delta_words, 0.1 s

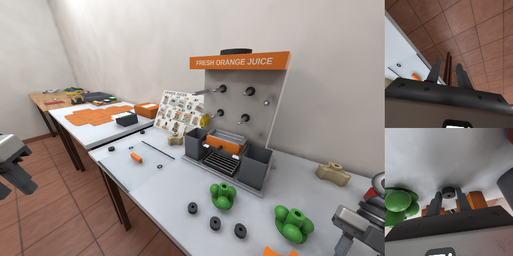R 348 405 121, -42 84 -33, 63 1 -78, 35. L -368 230 187, -2 99 15, -97 2 -24, 36. Base. Camera 423, 0 42 91, 100 0 0

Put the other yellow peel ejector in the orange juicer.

R down 1 open 25 L right 0 B500500500
